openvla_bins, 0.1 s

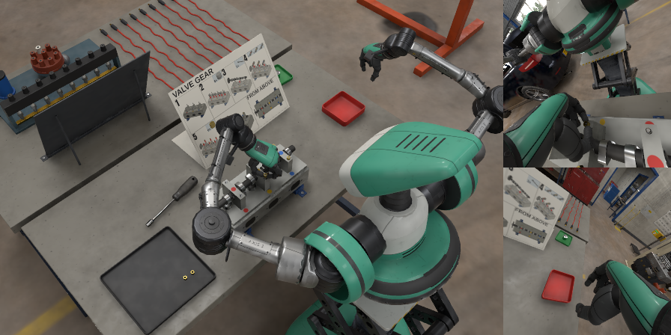R 384 -313 1679, 2 61 79, -43 -71 56, 22, tips 15 21 124, 16 72 125, 6 44 74, -10 40 66, -21 39 60. L 42 28 1550, 2 60 80, -97 -17 16, 1, tips 17 -35 107, 18 -58 108, 6 -43 74, -10 -40 66, -21 -39 60. Base. Camera 1404, -2 -61 -80

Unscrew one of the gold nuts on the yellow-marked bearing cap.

128 128 128 128 128 128 59 128 128 128 128 128 128 128 128 128 128 128 128 128 128 128 128 128 128 128 136 139 4 128 128 128 128 127 128 128 128 128 128 128 128 128 128 128 128 128 128
